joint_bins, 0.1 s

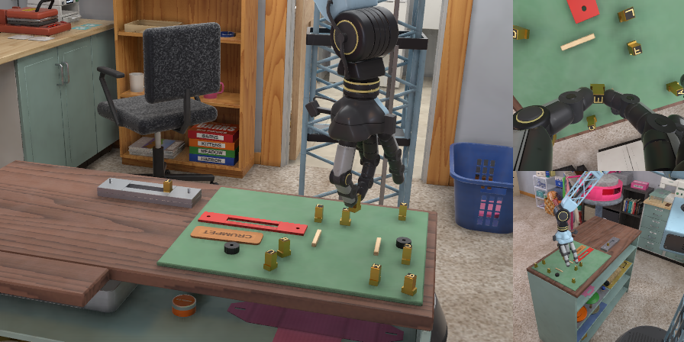R joints 35 81 41 90 -72 42 -105, 724 -57 909, -4 3 -100, -84 54 5, 8, tips 0 -17 175, 30 103 172, 0 14 177, -30 104 172. Torso joints 840. Camera 1851 -148 1359, -93 -7 -35, -9 100 3

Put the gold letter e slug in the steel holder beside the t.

133 123 122 134 131 120 153 0 128 128 128 128 127 129 128 128 128 128 128 128 128
